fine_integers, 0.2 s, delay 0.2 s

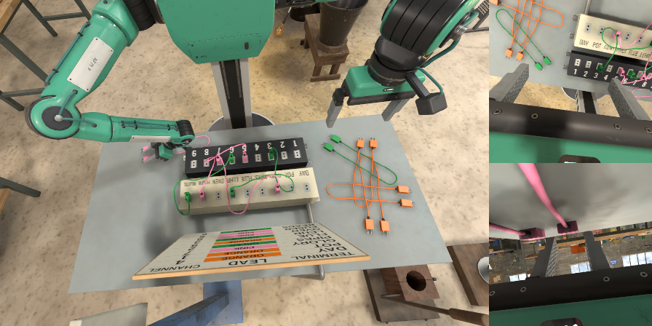R 349 -371 29, 12 -86 -50, 99 14 0, 38. L 545 278 416, 0 0 -100, 0 -100 0, 110. Camera 818 36 818, -44 -2 -90, 9 99 -7
34851,-37088,2866,14482,16661,-8373,3774,54458,27780,41619,31405,6,-36,11000

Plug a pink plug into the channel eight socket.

34933,-37722,1548,14486,16672,-8336,3774,54454,27776,41617,31410,7,-21,11000
